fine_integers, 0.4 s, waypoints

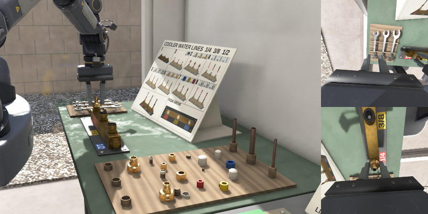R 381 274 855, 0 0 -100, -100 1 0, 30. L 409 492 950, 0 0 -100, 0 -100 0, 24. Base. Camera 195 -843 1131, 34 91 -26, 94 -35 1
38105,27422,85515,-22112,22300,-38,2965,40883,49218,95026,31392,-16,-69,2371,0,0,0

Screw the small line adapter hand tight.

38072,27459,85528,-22024,22407,-38,4263,40868,49218,95023,31400,-15,-68,2371,1,-9,0
